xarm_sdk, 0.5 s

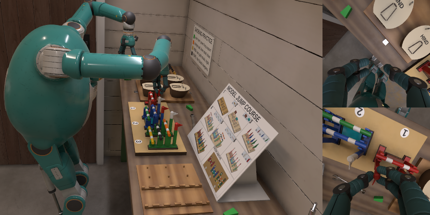R 459 10 141, 2 -1 -100, -43 90 -1, 3, tips 0 -12 145, 12 9 146, -12 7 146. L 316 332 189, 1 0 -100, 70 -72 1, 28, tips 0 23 145, 12 -22 146, -12 -22 147. Base. Camera 203 -1318 685, 18 89 -42, 98 -16 9
right.set_servo_cartesian([459.1, 9.8, 141.4, -179.2, 0.7, -154.6])
right.set_gripper_position(22)
right.move_thumb(0.0, -12.4, 145.3)
right.move_index(11.5, 9.1, 146.4)
right.move_middle(-11.5, 6.8, 146.1)
left.set_servo_cartesian([316.3, 332.4, 189.1, 179.6, -0.4, 44.3])
left.set_gripper_position(188)
left.move_thumb(0.0, 23.3, 145.2)
left.move_index(11.5, -21.8, 146.4)
left.move_middle(-11.5, -21.6, 146.6)
base.move(0.0, 0.0, 0.0)

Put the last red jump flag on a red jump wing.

right.set_servo_cartesian([459.2, 9.7, 130.0, -179.2, 0.7, -154.5])
right.set_gripper_position(0)
right.move_thumb(0.0, -9.1, 144.1)
right.move_index(11.5, 5.1, 144.4)
right.move_middle(-11.5, 4.6, 145.1)
left.set_servo_cartesian([316.4, 332.2, 188.8, 179.6, -0.4, 44.3])
left.set_gripper_position(189)
left.move_thumb(0.0, 24.1, 145.2)
left.move_index(11.5, -21.9, 146.4)
left.move_middle(-11.5, -21.7, 146.5)
base.move(0.1, 0.0, 0.0)
